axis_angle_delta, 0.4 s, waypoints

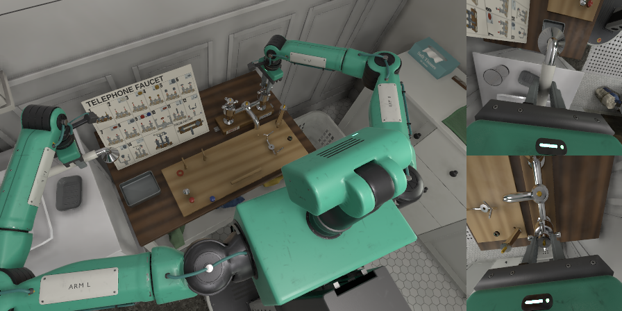R 704 -242 182, 0 0 -100, 98 18 1, 26. L 506 499 343, 0 0 -100, -99 -13 0, 23. Base. Camera -6 270 1141, 41 -23 -88, -38 -92 7

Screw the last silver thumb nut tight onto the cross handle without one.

right position: 0.0 0.0 0.0; rotation: 0.00 0.02 -1.00 54.4; gripper: 0.0
left position: 0.0 0.0 0.1; rotation: -0.96 -0.28 0.04 0.1; gripper: 0.0
base: 0.0 0.0 0.0
